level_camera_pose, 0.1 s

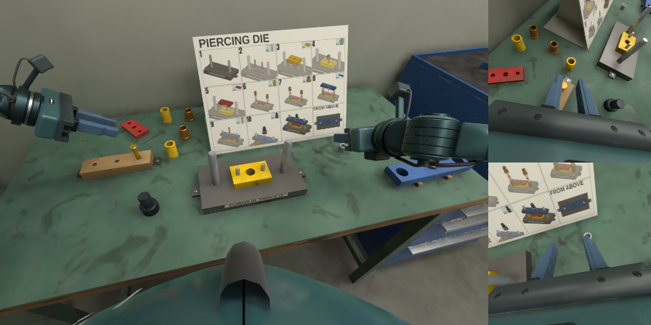R 254 353 414, -12 64 76, 99 1 15, 44. L -301 312 399, 66 64 39, 50 0 -86, 24. Base. Head 0 47. Camera 1303, 0 73 68, 100 0 0
R563588354488564576599501515044 L425578350566564539550500414024 B500500500 E500500

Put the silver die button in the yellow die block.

R570593358490562578599500513044
